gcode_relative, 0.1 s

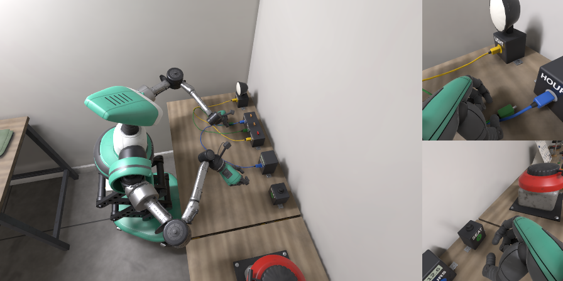R 569 -250 173, 69 19 -70, 26 -97 0, 7, tips 18 31 106, 18 63 108, 6 44 74, -10 40 66, -22 39 60. L 606 206 16, 44 -5 -90, -12 -99 0, 13, tips 17 -28 107, 17 -66 108, 7 -44 74, -10 -40 66, -21 -39 59. Base. Camera 312 -731 1185, 11 57 -81, 98 -20 0

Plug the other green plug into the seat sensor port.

T1 G91 G1 X0.0 Y0.0 Z0.0 A0.0 B0.0 C0.0 S7.4
T2 G91 G1 X2.5 Y0.6 Z1.0 A0.0 B0.0 C0.0 S12.5
